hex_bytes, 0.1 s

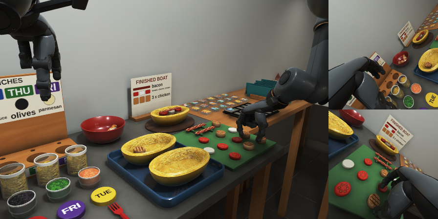R 288 328 745, -1 100 2, -54 -3 84, 28, tips 17 16 124, 26 77 125, 6 44 74, -13 40 66. L -214 93 446, -6 98 16, 29 17 -94, 75, tips 17 -1 124, 28 -93 125, 6 -92 125, -13 -40 66. Base. Camera 392, 0 31 95, 100 -1 0

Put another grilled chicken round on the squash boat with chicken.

7F97FC868800800800B5C80080080080080080080080080080080080080080080080080080037E800800800800800800800800800800800800800800800
